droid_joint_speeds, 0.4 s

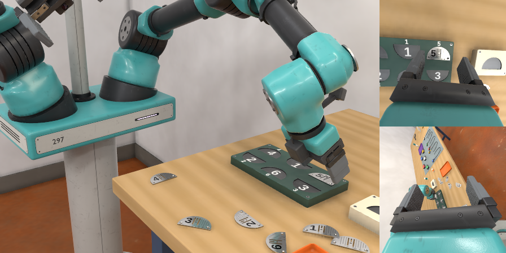R joints -6 2 119 69 -14 140, 552 -285 346, 89 1 -45, -31 -72 -63, 94. L joints -12 68 50 126 -76 110, 783 99 58, 11 52 -85, 98 -20 0, 72. Camera 1185 -572 428, -71 60 -37, 64 77 1

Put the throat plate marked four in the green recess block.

[0.00, 0.00, 0.00, 0.00, 0.00, 0.00, 0.00, -0.22, 0.24, -0.37, -0.19, 0.02, -0.40, 0.24]
